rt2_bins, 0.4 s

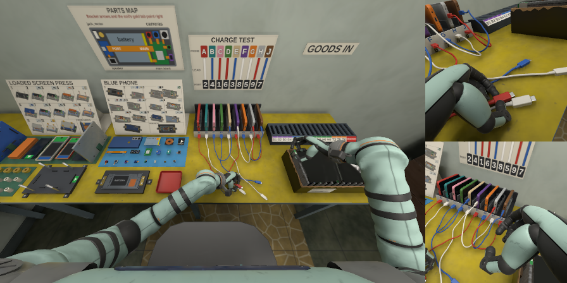R 377 -286 1016, 1 57 -82, 100 -3 0, 14, tips 14 21 91, 14 58 92, 5 37 62. L 340 -119 798, -26 -51 -82, -89 45 0, 3, tips 16 -26 89, 15 -47 91, 5 -37 61. Base. Head 0 49. Camera 96 -1 1442, 62 0 -79, 0 -100 0

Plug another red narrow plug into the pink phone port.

0 128 128 128 128 128 128 211 128 128 128 128 128 128 128 128 128 128 129 133 128 128 128 255 128 125 126 129 131 126 128 128 126 128 128 128 128 128
